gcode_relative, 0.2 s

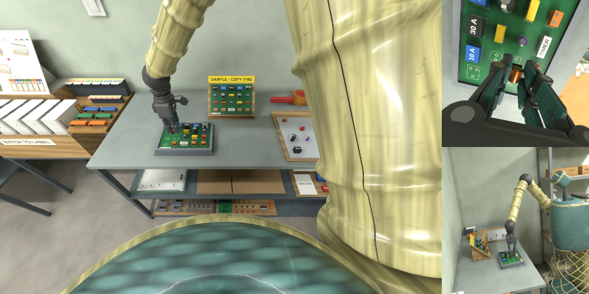R 649 167 90, -1 -1 -100, -100 8 0, 19. Base. Camera 128 -6 554, 65 -5 -76, -7 -100 0

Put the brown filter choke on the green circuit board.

G91 G1 X-0.7 Y1.1 Z-11.6 A0.0 B0.0 C0.0 S0.0
